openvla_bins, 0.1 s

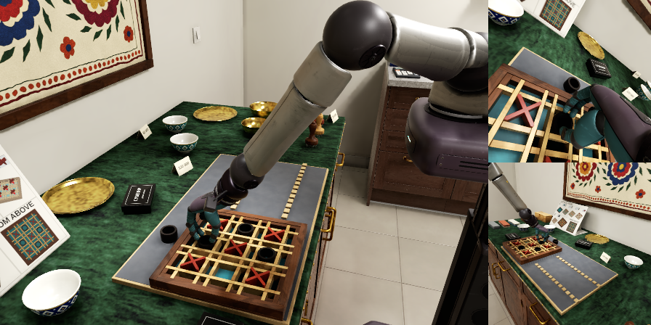R -97 183 917, 1 89 45, -86 -22 45, 24, tips 14 27 124, 24 66 125, 6 65 124, -10 40 66, -21 39 60. Base. Camera 643, -1 -89 -46

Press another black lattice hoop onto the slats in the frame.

127 123 126 128 128 128 67 128 128 128 128 128 128 128 128 128 128 128 128 128 128 128 128 128 128
